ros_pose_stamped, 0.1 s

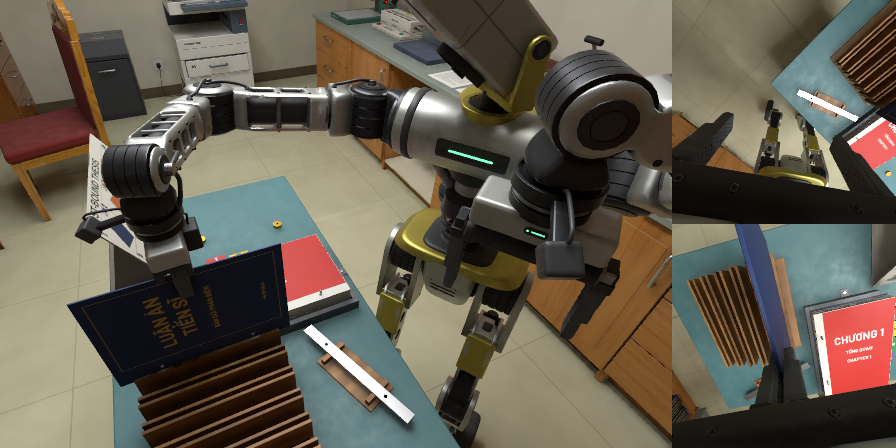R 490 -286 293, -3 2 -100, -54 -84 0, 3. L 383 128 433, 0 0 -100, 0 -100 0, 110. Base. Camera 707 123 755, -65 -41 -64, -54 84 1
right_pose: {position: {x: 0.4900, y: -0.2863, z: 0.2931}, orientation: {x: -0.960, y: 0.280, z: 0.016, w: 0.006}}
right_gripper: {position: 0.0026}
left_pose: {position: {x: 0.3832, y: 0.1279, z: 0.4332}, orientation: {x: 1.000, y: 0.001, z: 0.000, w: 0.000}}
left_gripper: {position: 0.1100}
base: {forward: 0.0000, left: 0.0000, turn_left: 0.000}

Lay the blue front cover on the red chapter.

right_pose: {position: {x: 0.4856, y: -0.2899, z: 0.3301}, orientation: {x: -0.963, y: 0.267, z: 0.022, w: 0.040}}
right_gripper: {position: 0.0000}
left_pose: {position: {x: 0.3830, y: 0.1280, z: 0.4332}, orientation: {x: 1.000, y: 0.001, z: 0.000, w: 0.000}}
base: {forward: -0.0003, left: 0.0001, turn_left: 0.000}
